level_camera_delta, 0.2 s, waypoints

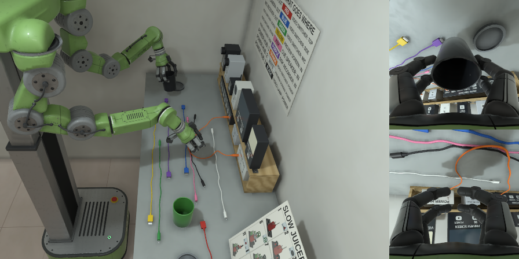R 107 957 944, 63 76 16, -25 0 97, 10, tips 18 -13 131, 18 13 131, -18 14 131, -18 -13 131. L -61 953 1440, 34 93 -16, 43 0 90, 67, tips 19 44 146, 18 -39 139, -18 -35 138, -18 40 141. Base. Camera 1070, 6 68 73, 100 -9 0

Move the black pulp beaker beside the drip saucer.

R501501500500500500500t500500500i500500500m500500500r500499500 L447521527500500501486t500484499i500522494m500516497r500476494 B500500500
